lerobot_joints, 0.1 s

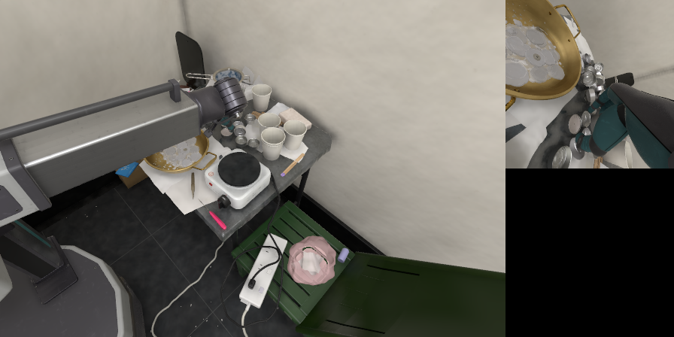R joints -86 83 260 41 -69 -112, -14 801 51, 1 39 -92, -100 0 -1, 25, tips 15 17 122, 15 78 123, 6 36 87, -9 32 78, -19 33 70. Torso joints 328. Camera 486 415 612, -43 45 -78, 70 71 2
{"j1.pos": -86.3, "j2.pos": 83.4, "j3.pos": 260.4, "j4.pos": 41.5, "j5.pos": -68.8, "j6.pos": -111.9, "grip.pos": 26, "thumb_x.pos": 15.3, "thumb_y.pos": 17.3, "thumb_z.pos": 122.0, "index_x.pos": 15.1, "index_y.pos": 77.6, "index_z.pos": 123.0, "middle_x.pos": 6.2, "middle_y.pos": 36.2, "middle_z.pos": 86.7, "ring_x.pos": -8.8, "ring_y.pos": 31.7, "ring_z.pos": 78.1, "little_x.pos": -18.5, "little_y.pos": 32.6, "little_z.pos": 69.9, "t1.pos": 328.3}

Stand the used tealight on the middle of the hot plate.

{"j1.pos": -86.2, "j2.pos": 81.8, "j3.pos": 263.3, "j4.pos": 41.9, "j5.pos": -67.4, "j6.pos": -113.1, "grip.pos": 27, "thumb_x.pos": 15.3, "thumb_y.pos": 17.5, "thumb_z.pos": 122.0, "index_x.pos": 14.4, "index_y.pos": 78.4, "index_z.pos": 123.0, "middle_x.pos": 6.1, "middle_y.pos": 36.1, "middle_z.pos": 86.7, "ring_x.pos": -8.8, "ring_y.pos": 31.5, "ring_z.pos": 77.7, "little_x.pos": -18.2, "little_y.pos": 32.9, "little_z.pos": 70.4, "t1.pos": 328.3}
